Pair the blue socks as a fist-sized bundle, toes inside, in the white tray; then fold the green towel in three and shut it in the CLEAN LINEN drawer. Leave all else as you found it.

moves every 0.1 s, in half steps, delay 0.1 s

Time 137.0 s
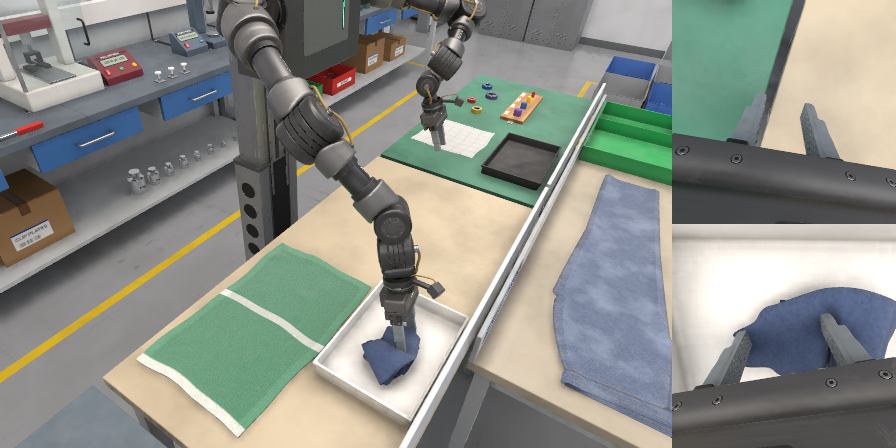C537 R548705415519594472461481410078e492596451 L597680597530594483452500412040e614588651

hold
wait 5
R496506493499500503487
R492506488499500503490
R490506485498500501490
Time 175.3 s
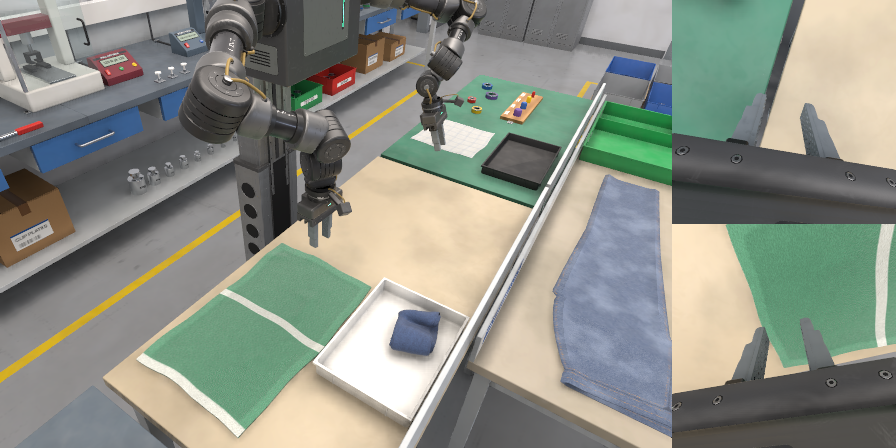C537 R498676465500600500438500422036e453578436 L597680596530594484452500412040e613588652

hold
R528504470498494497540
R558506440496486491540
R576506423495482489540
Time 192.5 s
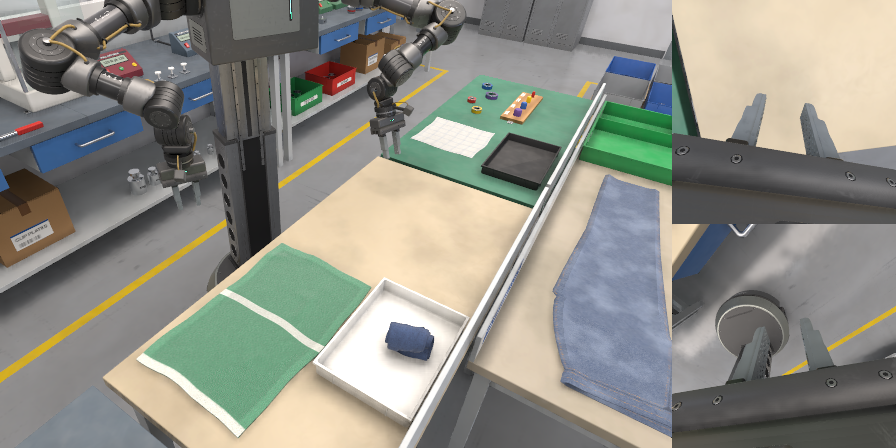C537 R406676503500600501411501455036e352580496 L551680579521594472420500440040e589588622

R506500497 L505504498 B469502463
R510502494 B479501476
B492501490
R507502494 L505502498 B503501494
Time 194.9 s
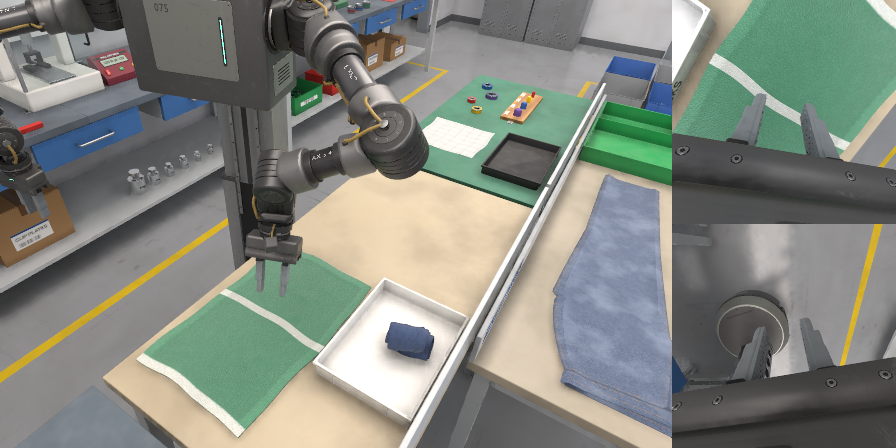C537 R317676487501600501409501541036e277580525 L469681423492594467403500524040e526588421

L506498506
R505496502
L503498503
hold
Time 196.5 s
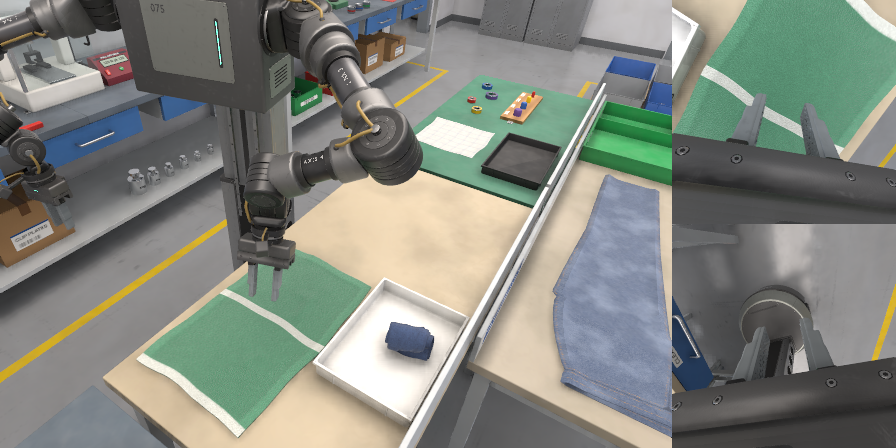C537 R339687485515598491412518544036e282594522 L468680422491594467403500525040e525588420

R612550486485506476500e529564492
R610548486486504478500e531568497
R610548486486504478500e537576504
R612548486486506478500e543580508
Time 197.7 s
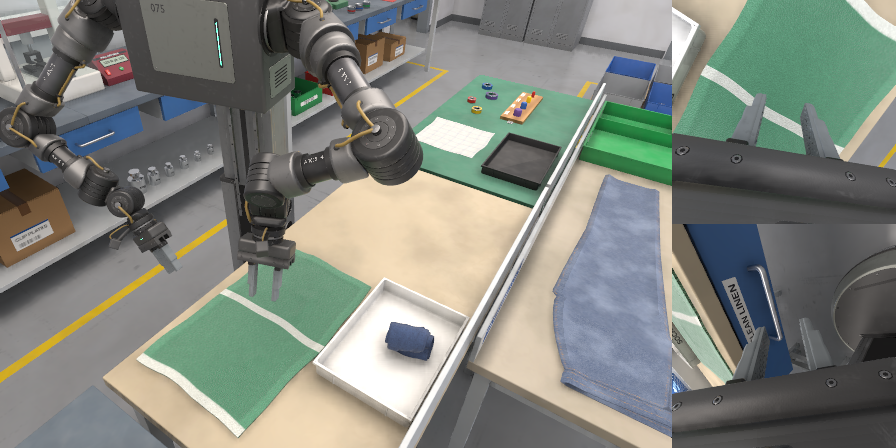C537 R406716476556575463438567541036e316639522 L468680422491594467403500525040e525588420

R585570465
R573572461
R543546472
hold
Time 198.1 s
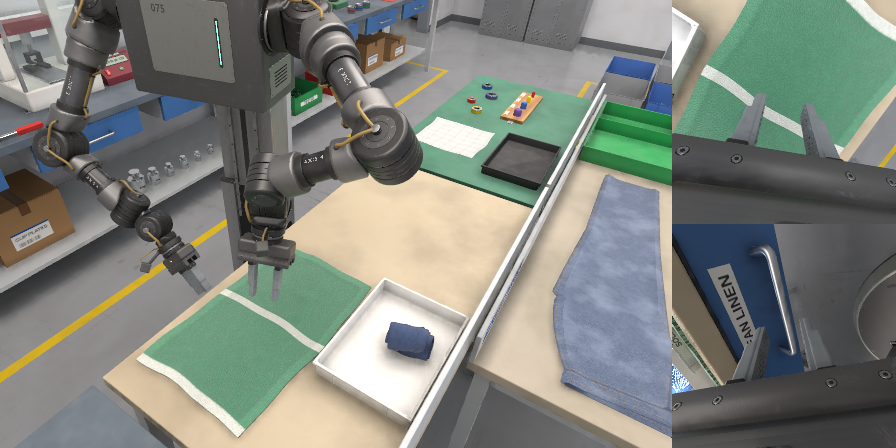C537 R423730469559571461441571539036e334647518 L468680422491594467403500525040e525588420

hold
hold
hold
hold
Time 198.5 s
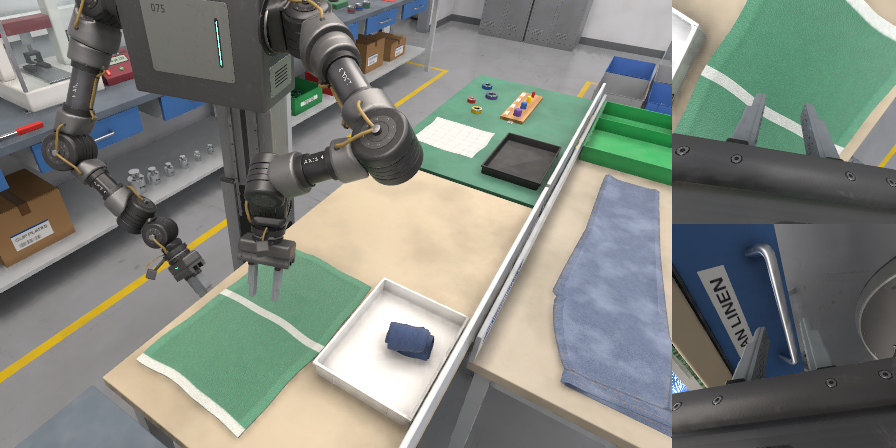C537 R423731469559571461441571540036e334647518 L468680423491594467403500525040e525588420

R522524486
R539544473
R542544474499500498500
R526530482500502500464
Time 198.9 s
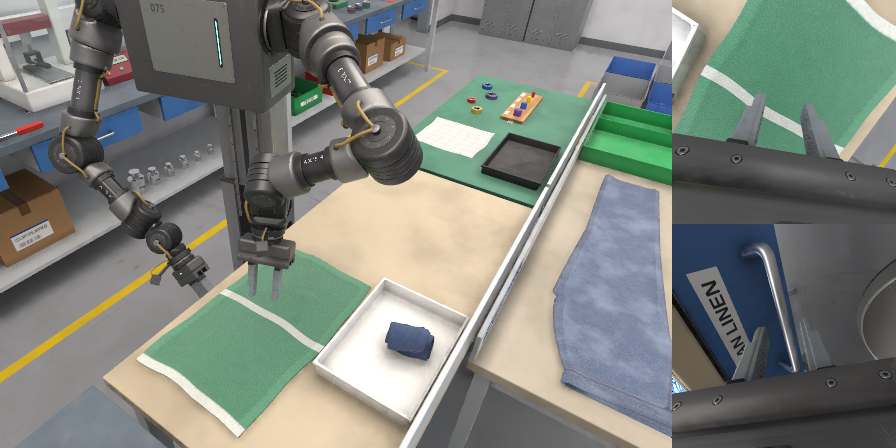C537 R428737465559571461441571539036e344650515 L468680422491594467403500525040e525588420

R513516493
hold
hold
hold
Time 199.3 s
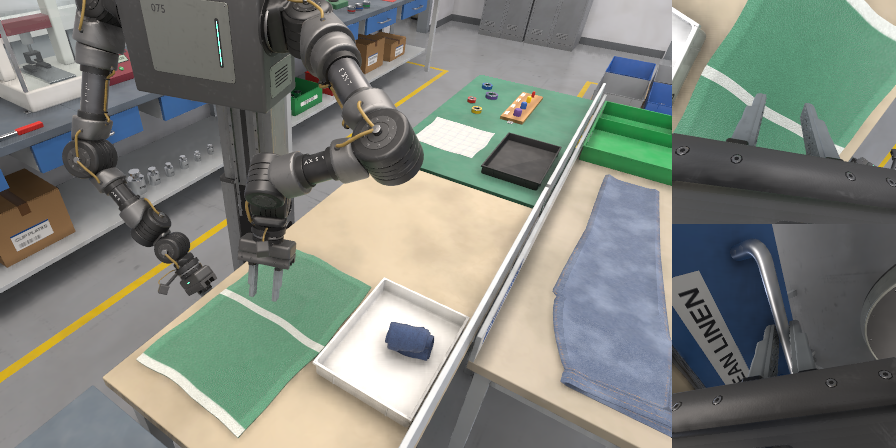C537 R431740464558571460441570540012e347650515 L468680422491594467403500525040e525588420

hold
hold
hold
hold
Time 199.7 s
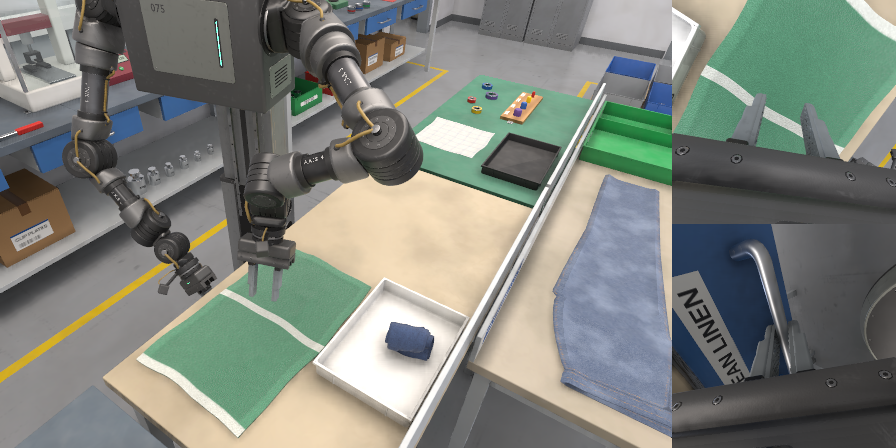C537 R431740464558571460441570540012e347650515 L468680422491594467403500525040e525588420

R494496502
R486496509
R471496519
R450498533
R419498554500500500500
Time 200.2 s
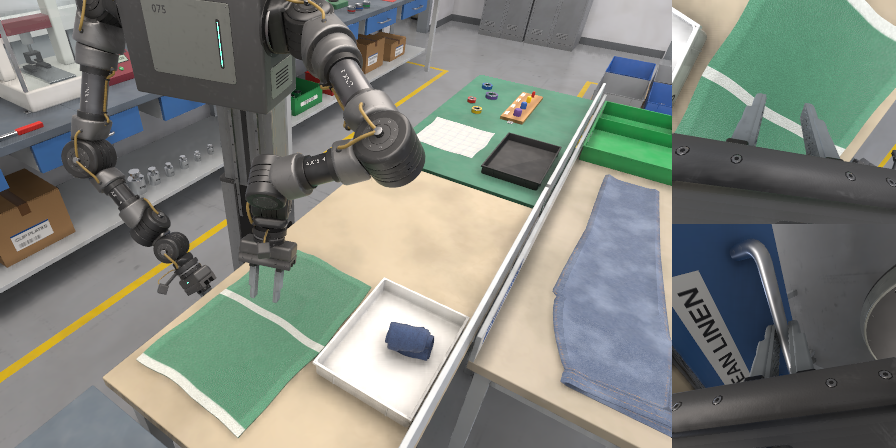C537 R428740465559571460442571539012e344650517 L469681422491594467403500525040e526588420

R397498568
R386498574
R390498573 L496498501499506498496
R392498572e416472549 L506502481502530487500
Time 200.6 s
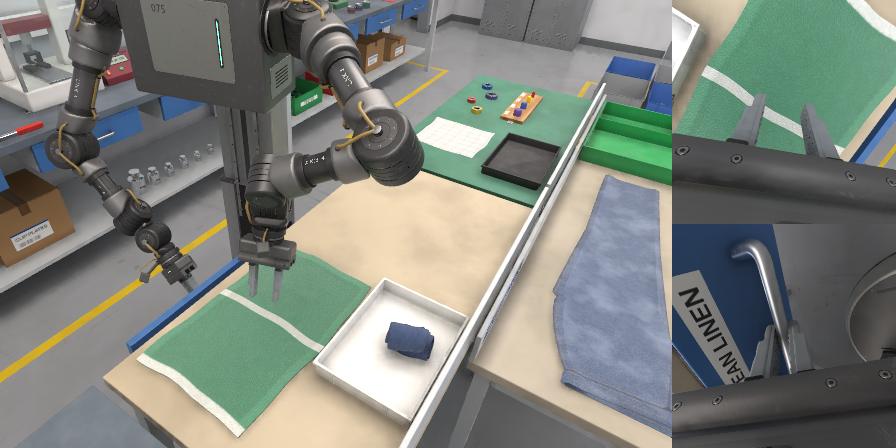C537 R411740477559570460442571539012e329648526 L468680422491594467404500527040e526588420

R394500572e419468548 L516504462504556475500
R392500572 L519504453504570471500
R390500573 L519504453506574470500
R388500574 L519502451507574472500
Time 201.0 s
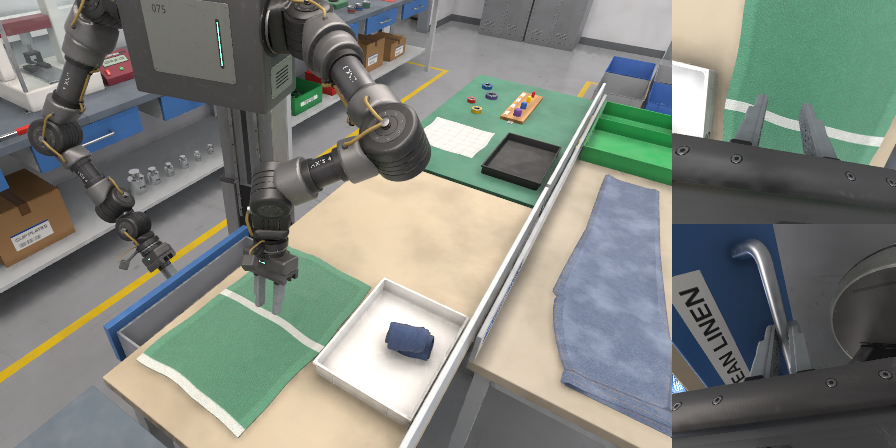C537 R395740488559570460442572539012e319644533 L472682414495596472421513560036e528585420

R386500574 L519504451510576473500
R386500574 L519506451510576475500e493480492
R386500574 L519512451509578478500e483478489
R386500574 L517518453510578480500e474486488
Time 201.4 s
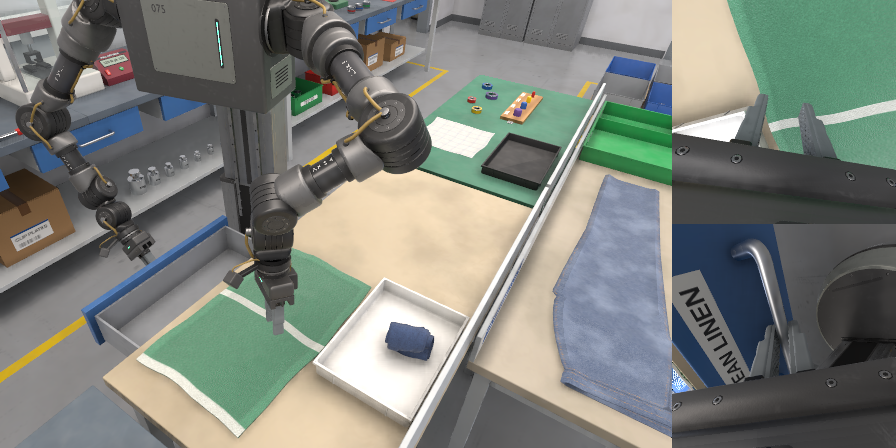C537 R375740502560569460442572539012e306636545 L477684402500598481473518595036e526579419

R386500574 L516528460512578479500
R386502574 L513538470512578481500
R390502571 L510546480513578483500
R407502561 L505552490515578484500
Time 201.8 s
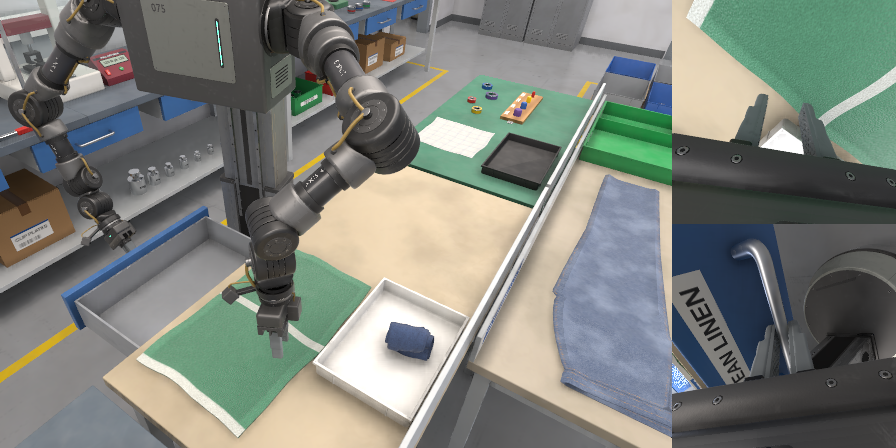C537 R357740514560569460443572538012e300630553 L480692395505599489529509595036e519581416

R431502544 L501550497515572488500
R458502526 L498532501510546492500
L499512503503520497500
R477502513
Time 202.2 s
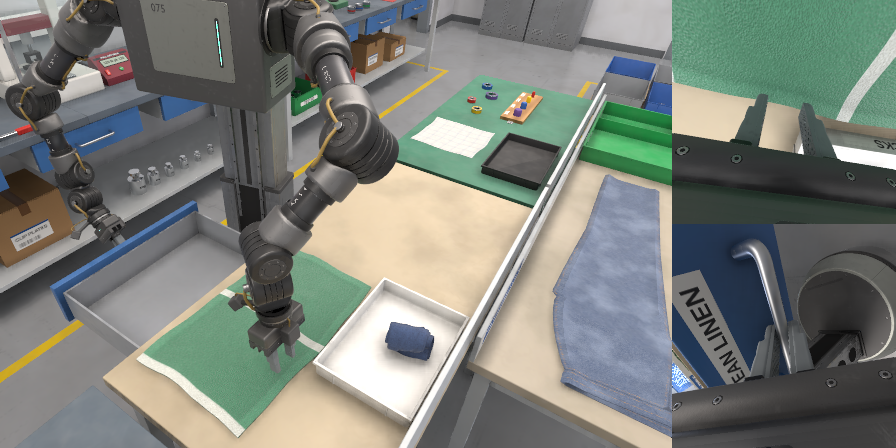C537 R351740518560569460443572538012e298628555 L480699394508599494560500580036e512584415

hold
hold
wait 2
L494496502
hold
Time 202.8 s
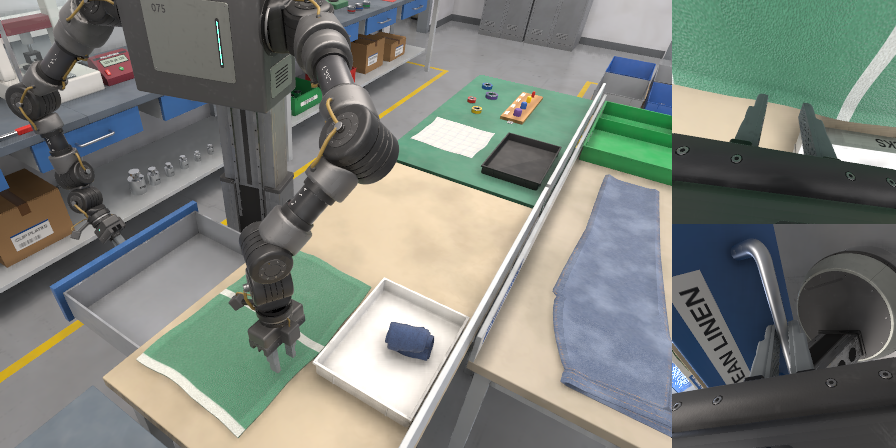C537 R351740518560569460443572539012e298628555 L480699395508599494560500580036e513584415

hold
hold
R477502512501502504524
hold
hold
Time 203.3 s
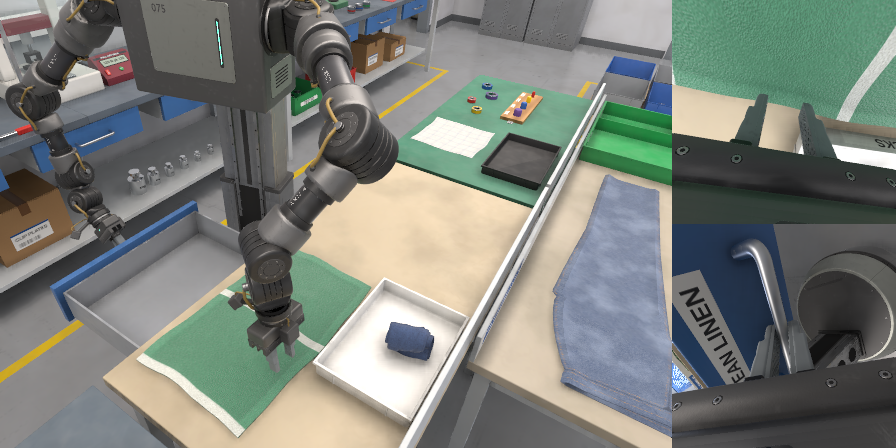C537 R351740518560569460443572538012e298628555 L480699395508599494560500580036e513584415

hold
hold
hold
R491482505
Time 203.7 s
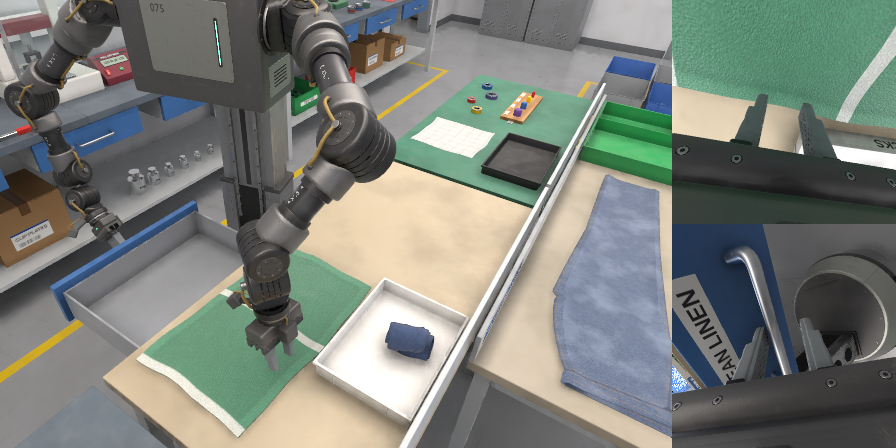C537 R348740520559570460442571539036e298628556 L479698395508599494560500580036e512584415

R470448517
R457416517e440420517
R467400501
R486394478502500499500
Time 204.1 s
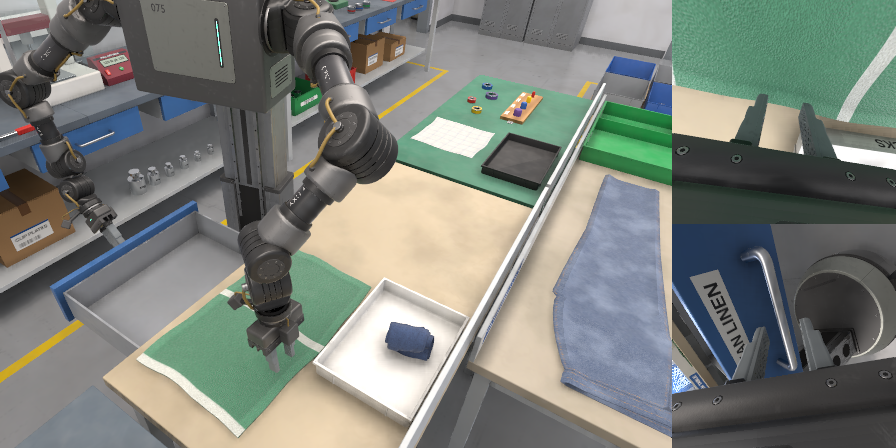C537 R342728522558571460441571540036e288614559 L480698395508599494560500580036e513584415

R509398459504502499500
R530412442509508497500
R548430432521520494500
R560448425530528496500
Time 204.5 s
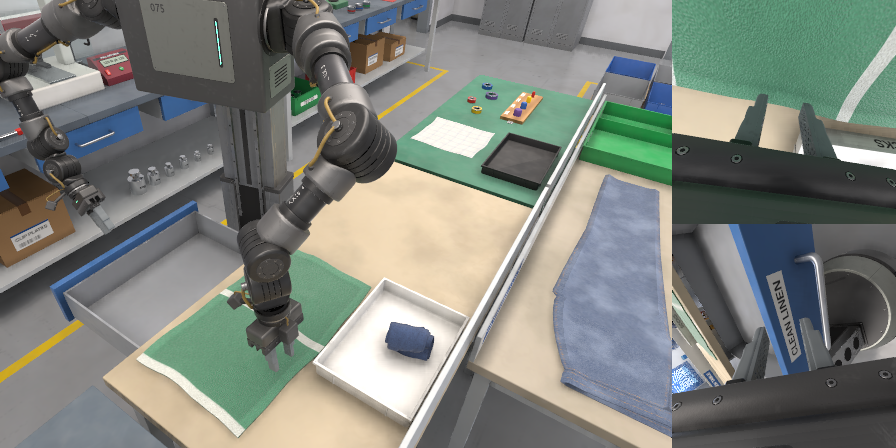C537 R345709513557572461444569546036e281602559 L480698395508599494560500580036e513584415

R567466425530532496500
R574476421530534496500
R576482422530534496500e519540421
R578482421529534498500e524540407
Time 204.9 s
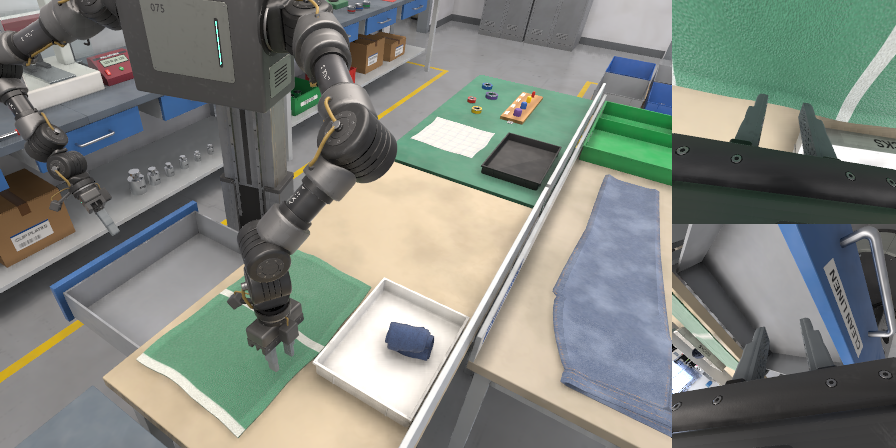C537 R359702498551579465460558571036e284608547 L479698395508599494560500580036e513584415

R578482421529534498500
R578484421529536498500
R578484421527538499500
R577482424525538499500
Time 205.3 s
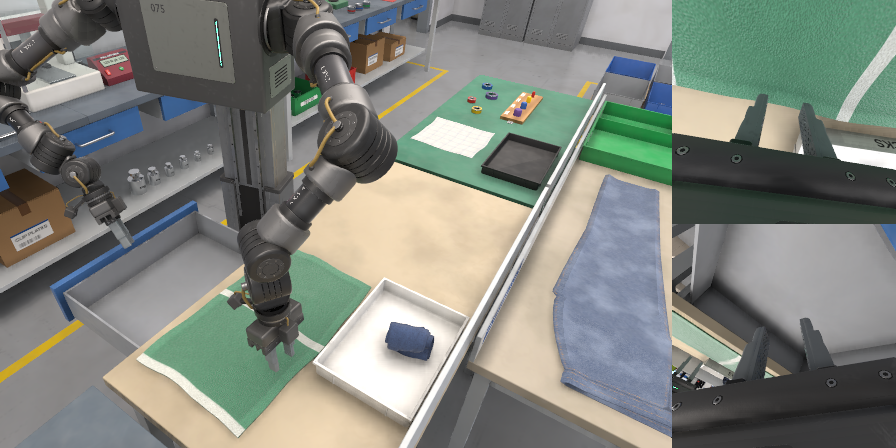C537 R375699481544585470481542589036e292616525 L480698395508599494560500580036e513584415

R577482424525538499500
R576482422526538501500e581508365
R576484422526540501500e591498368
R576482422524540502500
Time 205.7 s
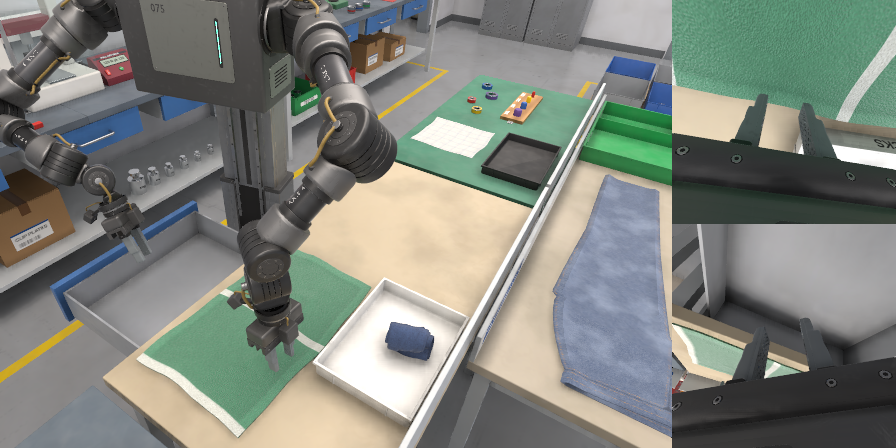C537 R388696468537589474502527596036e303619506 L480698395508599494560500580036e513584415

R579484423522542503500
R578488428522540503500
R581496429520542503500
R581504431520542503500
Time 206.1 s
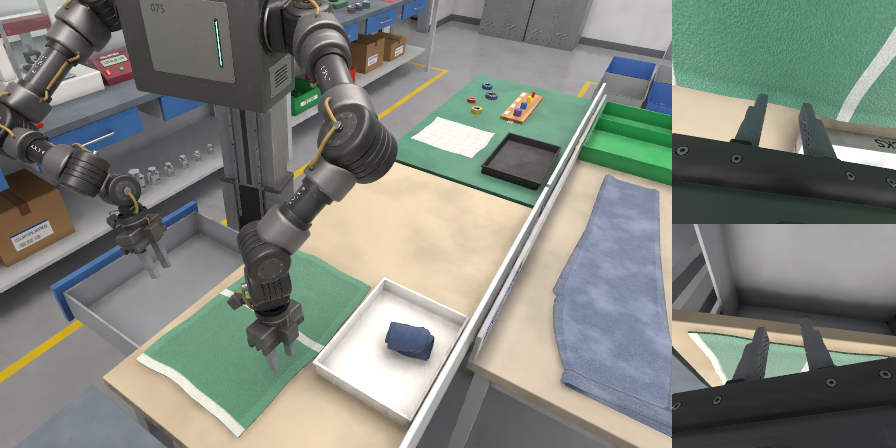C537 R404693452529593479529512595036e325618484 L480698395508599494560500580036e513584415

R584512432518542504500
R585518436515536505500
R589526439510526505500e632488466
R574524450505514502500
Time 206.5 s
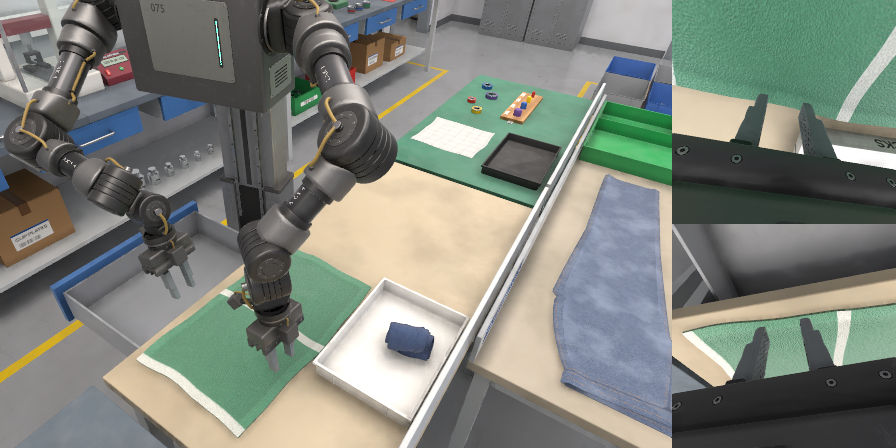C537 R424696436521597485557501582036e358617471 L480698395508599494560500580036e513584415

R539514473500506500500
R508504493
hold
hold
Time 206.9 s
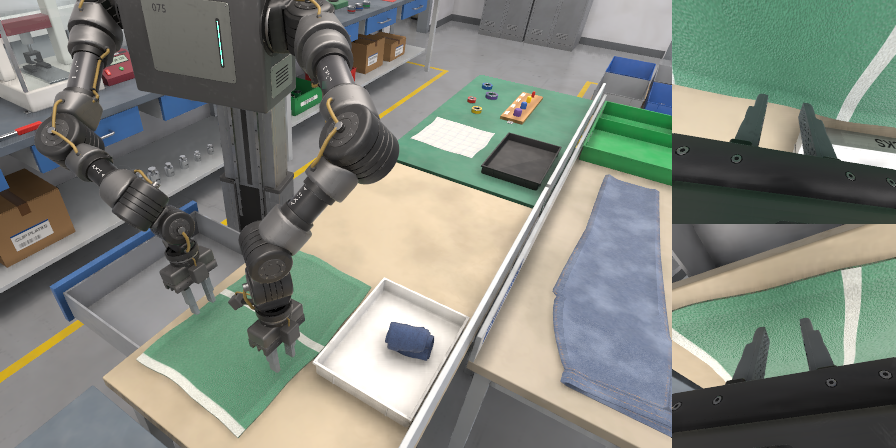C537 R432698431520597485560500580036e365616469 L480699395508599494560500580036e513584415

hold
L502500499
R502502499
hold
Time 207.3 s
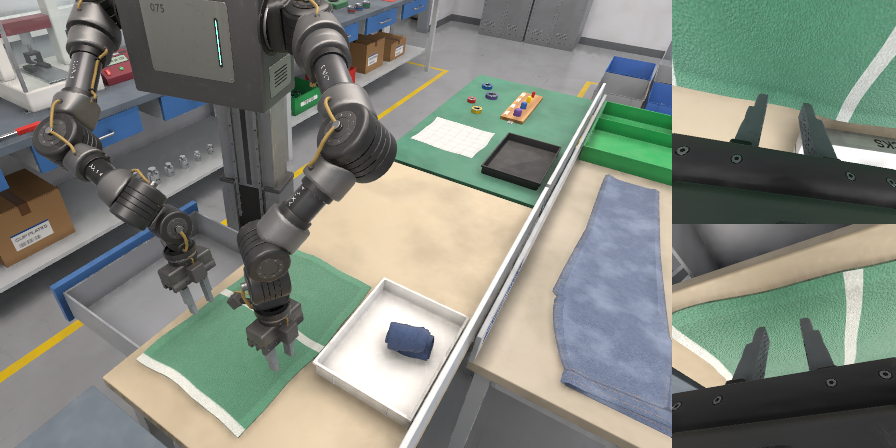C537 R431698431520597485560500580036e364616470 L480698395508599494560500580036e513584415

R500502500
hold
hold
hold
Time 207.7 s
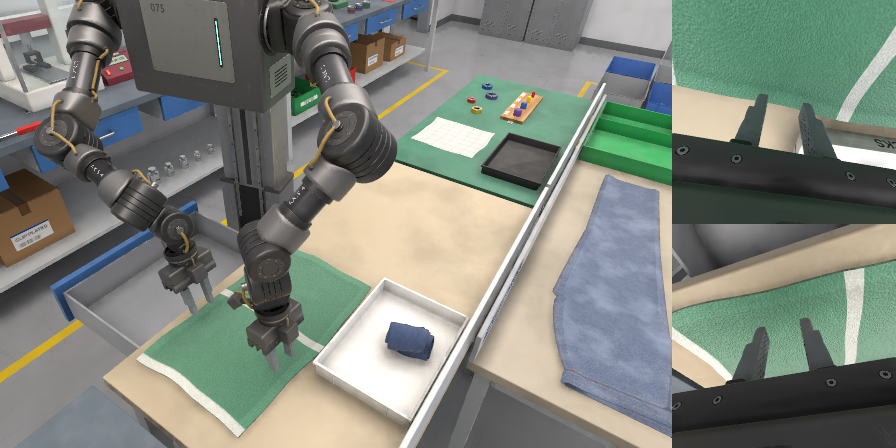C537 R431699431520597485560500580036e365616470 L480698395508599494560500580036e513584415

R499522498501500502500 L497526499
R496544495 L495548498
R497548497 L495550498
R499534498 L499534496
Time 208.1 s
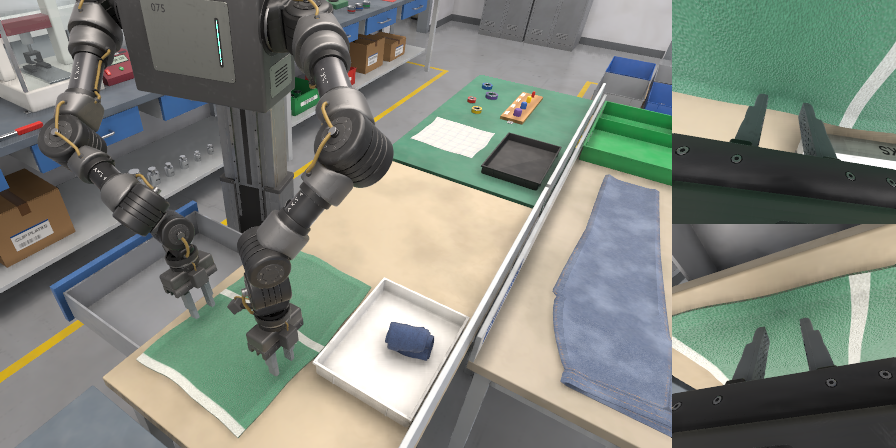C537 R431704430519597485560500580036e367618471 L479705395508599494560500580036e509589415

R500520500 L500520500
R500510500 L501512502
R501508502
hold
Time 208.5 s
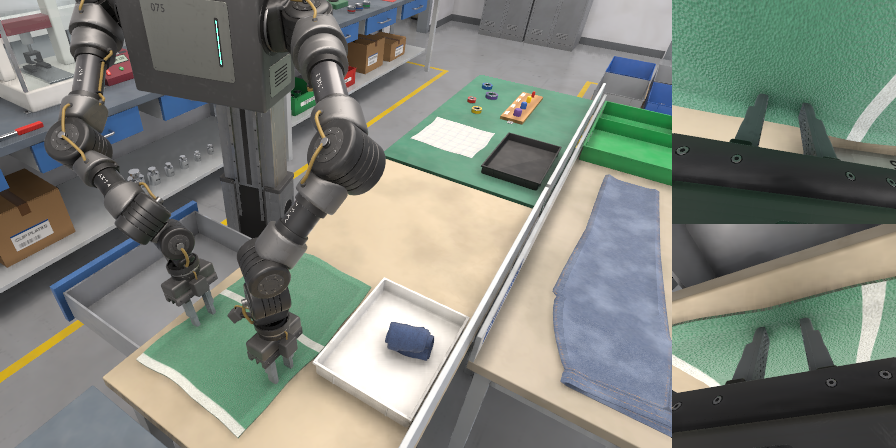C537 R431707430519597485560500580036e369619472 L479708394508599493560501580036e508591416

hold
R498508501502500499490 L502508499502498499490
R498508501502500499490 L502508499502498499490
R500508500501500502490 L502508499500500500490
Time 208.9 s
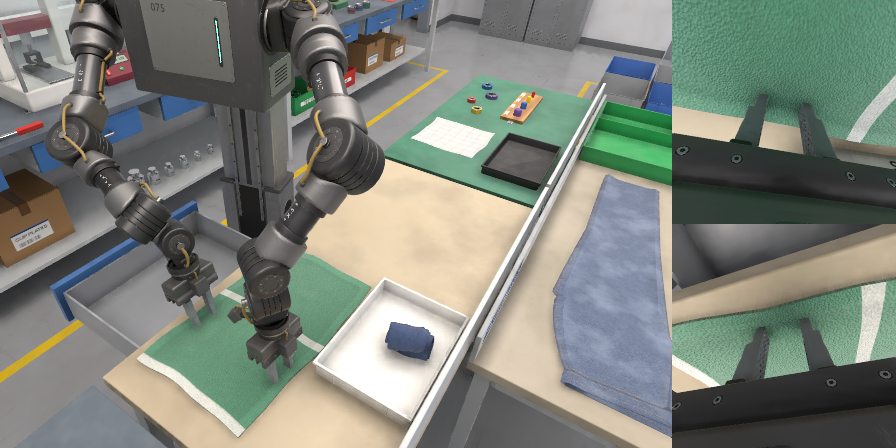C537 R431707430519597485560500580028e368619472 L479708394508599494559500580036e508591416

R499508498501500502497 L502508499500500500490
hold
hold
hold
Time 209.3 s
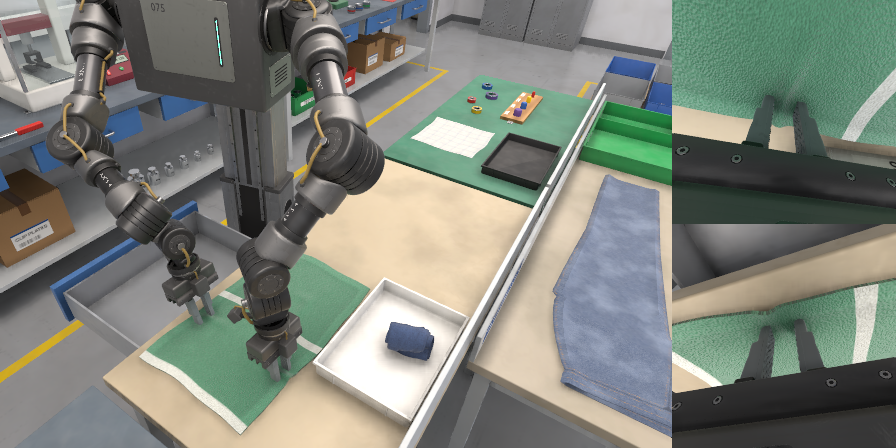C537 R431707430519597486560500580024e369619472 L479708394508599494560500580023e508591416

hold
R497508499500500500490 L503508501500500500490
R497508499500500500490
R497508499500500500497 L503508501502500499497
hold
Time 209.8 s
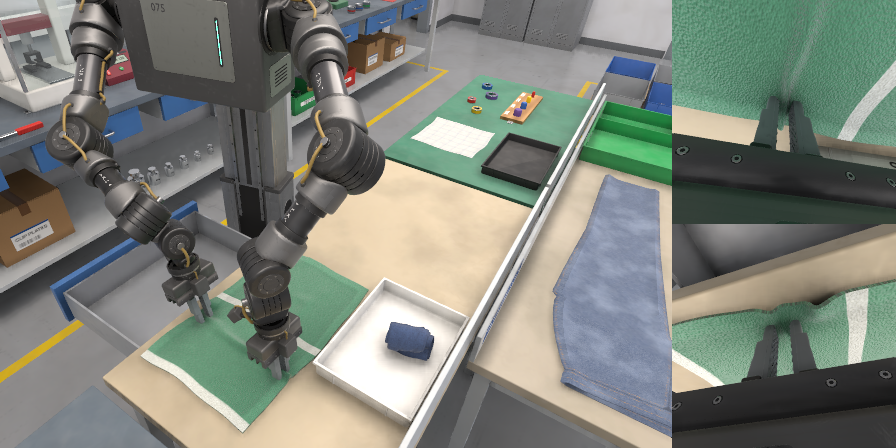C537 R431707430519597485560500580013e369619472 L479708394508599493560501580010e508591416

hold
hold
R498508501501502502493 L503508501500500500495
R498508501501502502493 L503508501500500500495
hold
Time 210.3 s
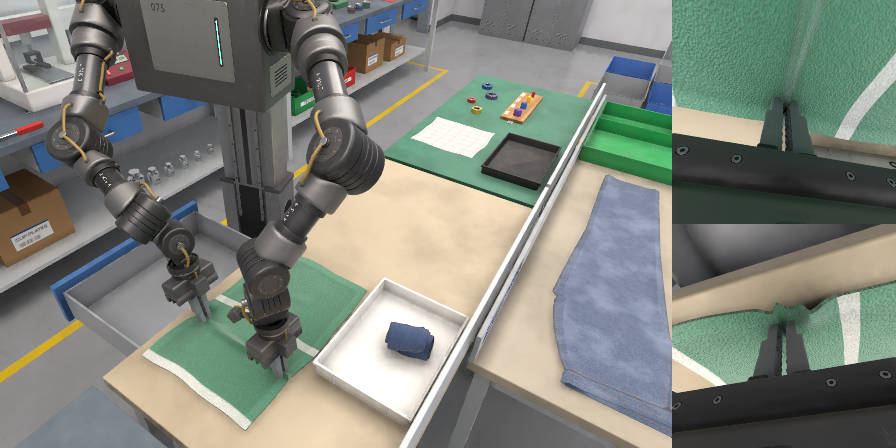C537 R431707430519597485560501580005e369619472 L479708394508599493560501580005e508591416

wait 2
L504508501502500499490
hold
R496508501502500499500
hold
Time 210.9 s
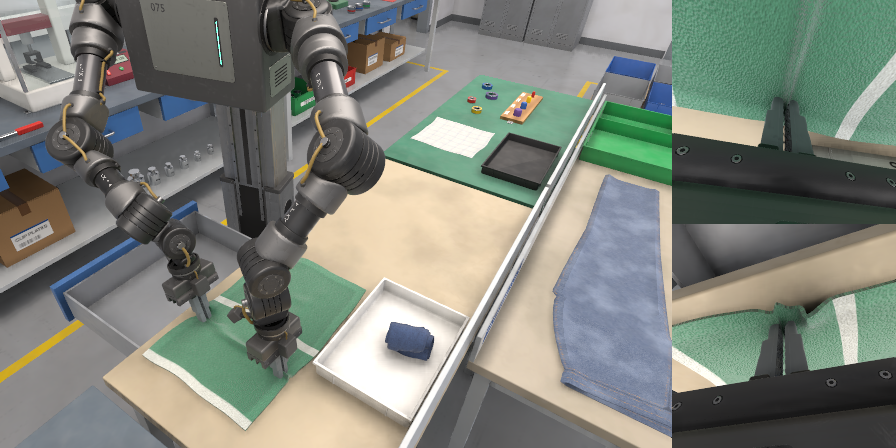C537 R431707430519597485560500580005e369619472 L479708394508600494560500580004e508591416

hold
hold
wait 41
R497462499 L502462499
R497414497 L501414497
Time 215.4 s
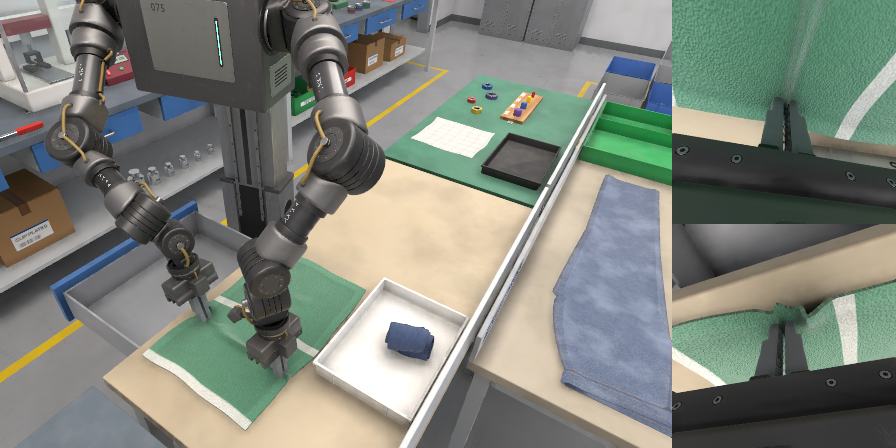C537 R431705430520597486560500580005e367619471 L479706395508600494560500580004e509589416

R496382495e473448467 L500382494
R496380499e481440464 L502380499
R497380499e485422459 L500378500499500498500
R497384499e488402453 L499380498
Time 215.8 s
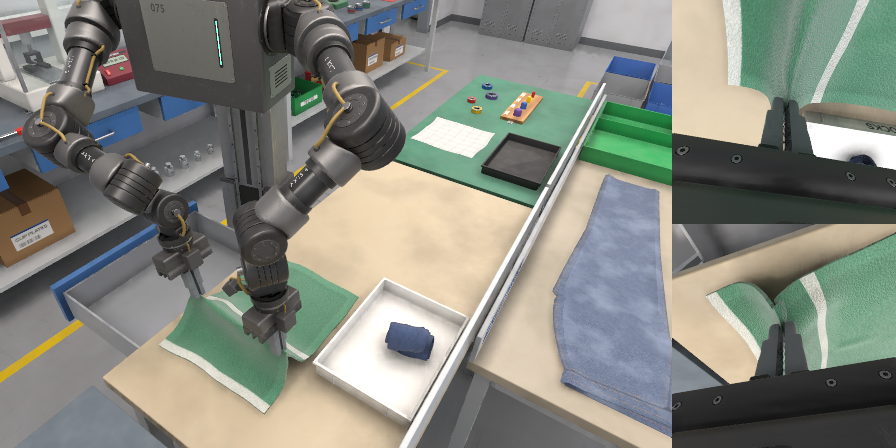C537 R431681429520597485560500580005e362607464 L478682394508599494560500580004e517573414

R499386498e490384453 L499380496
R497384497e492372458 L501382496e517418507
R497382499e492364467 L499380496
R497382499e494358477 L499378498
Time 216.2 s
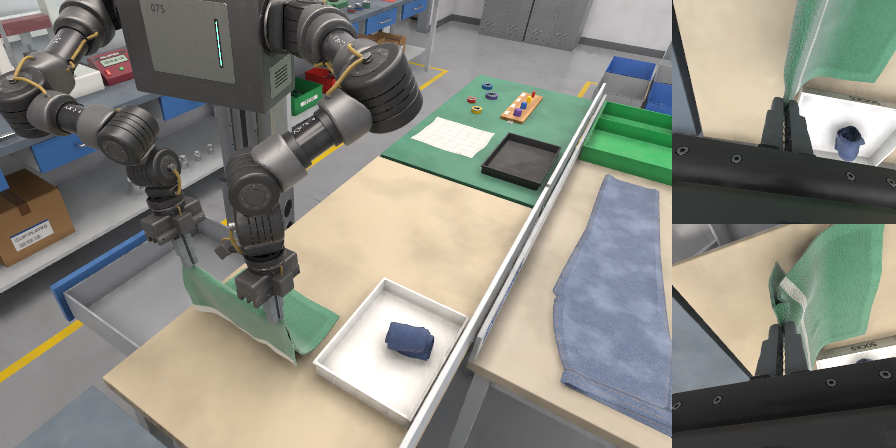C537 R431657429519597485560500580005e360582456 L478658393508599494560500580004e521557415

R498382501e499360485 L498378501
R494384502e499364498 L496382501
R479392507503500503500e488370508 L482388509e490422514
R457402517504498505500e472386516 L460398519e471418513
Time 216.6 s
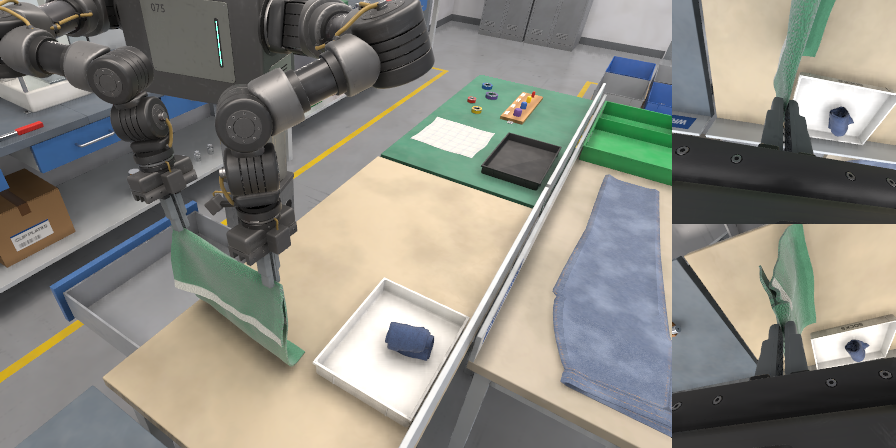C537 R429634429518597486560500580005e359553455 L477634393508599494560501580004e522541419

R429432534506498506500e448420521 L432430535499498498500e445436501
R404464547507498508500e432436524 L407462548e421452494
R391490552508498510500e427454526 L394486555e406462491
R390498554508498512500 L394496555500498500500e397474492
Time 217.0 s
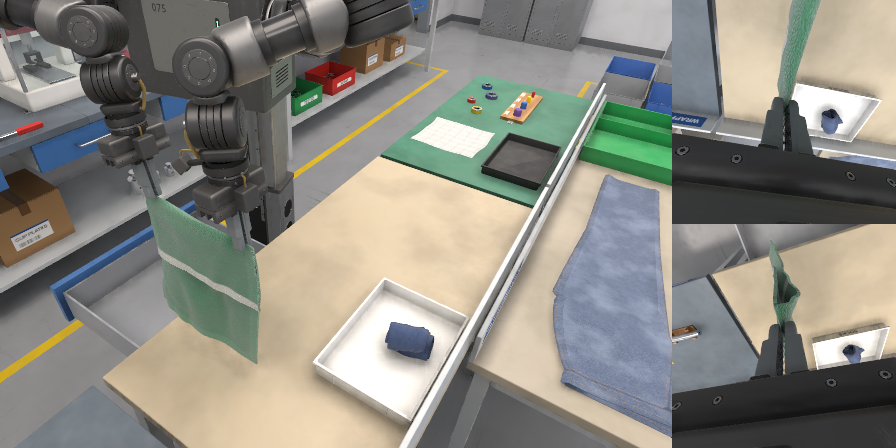C537 R412624437513599490559501581005e346539460 L460624402509599493559500581004e508530418

R394502555510498511500 L397500558
R398500553510498511500e426486531 L401502556500498500500
R398500553508498512500e433466539 L399502557500498500500
R394500555508498512500e434464542 L397500558
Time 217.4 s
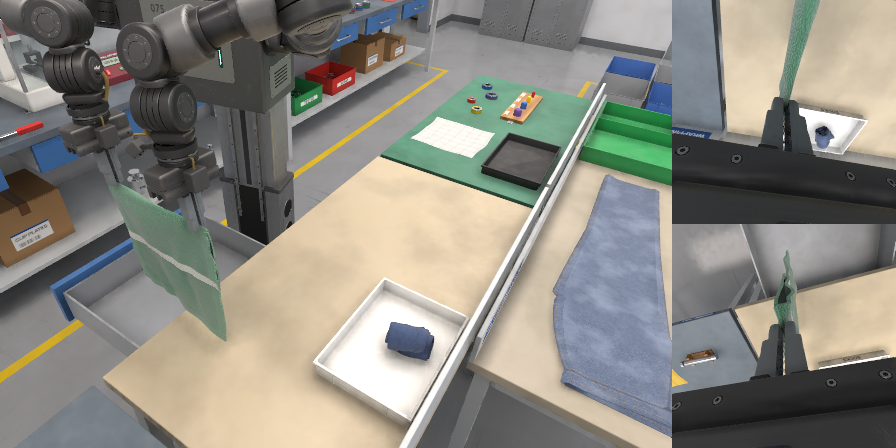C537 R391624448506600496558500581005e331535466 L439624413509599493558500582004e487528417

R393500557508498512500e434474542 L394500559499498498500
R391500558508498512500e433484545 L394500559499498498500
R392500555508498512500 L393500557500496500500
R395500552508498512500e440482551 L399502555
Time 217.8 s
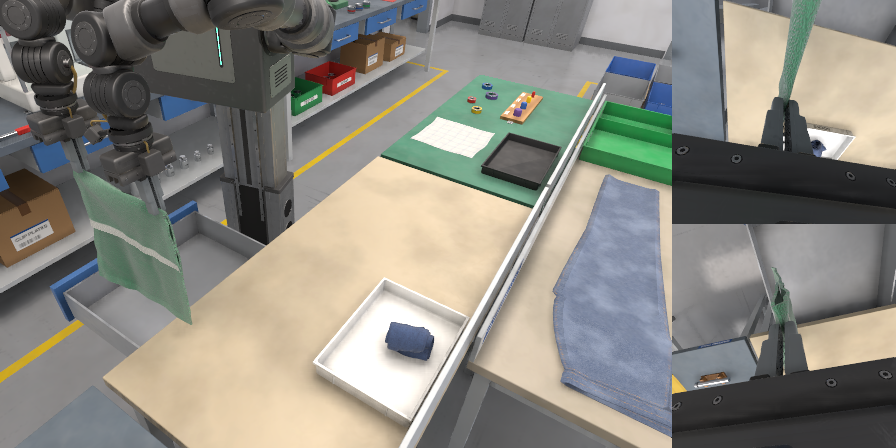C537 R371624458499600500557500582005e320531473 L421624424510599493557500582004e471528419

R411498547508498512500e457470547 L413502548500498500500
R429498538508498510500e468476541 L431500539e423494534
R449498529505500507500e473488531 L451500528e441482536
R462498520504500505500 L465500521e459486527
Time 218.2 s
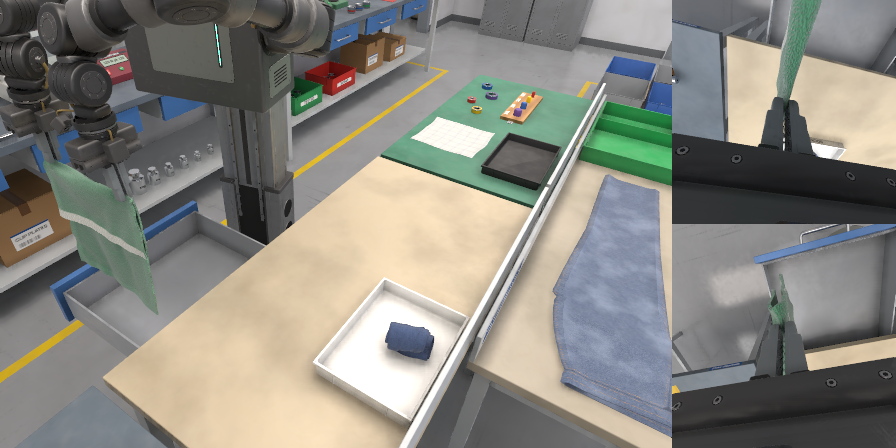C537 R353624468493600505556500583005e308527485 L403624433510599494556500583004e450527427

R480498509 L481500511
R492500503 L494502502500498500500
hold
hold
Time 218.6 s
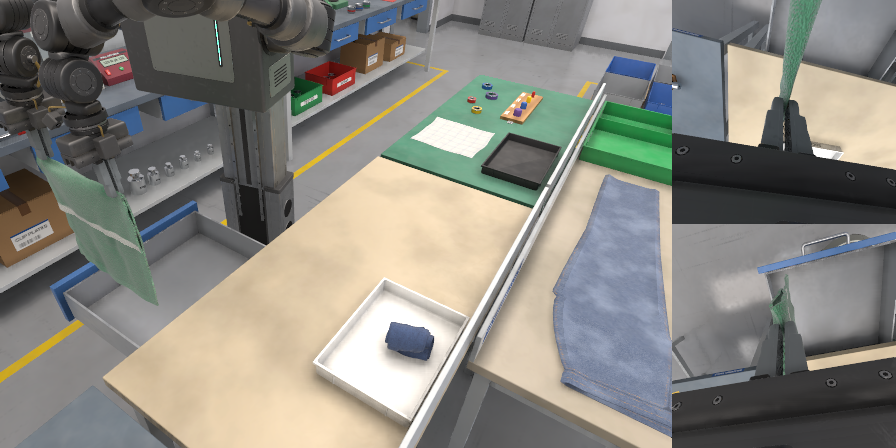C537 R350624469492599506556500583005e307526486 L400624435510599494556500583004e447527429

hold
hold
R499500503
hold
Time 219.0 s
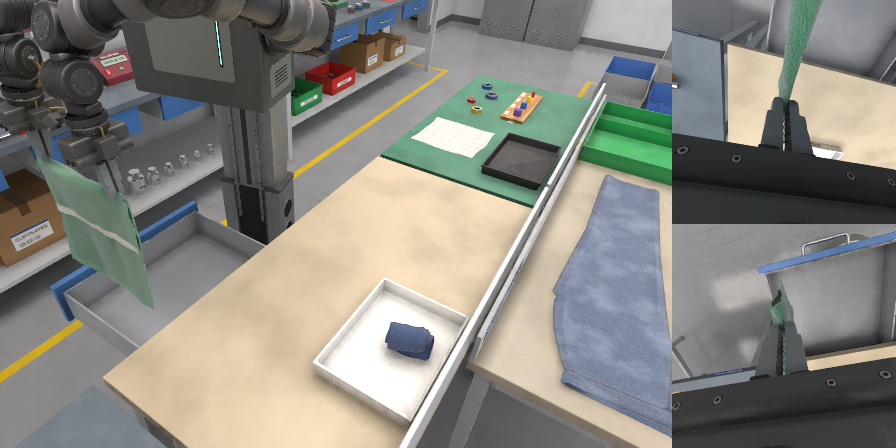C537 R350624469491599506556500583005e307526486 L400624435510599494556500583004e447527429

hold
hold
hold
hold
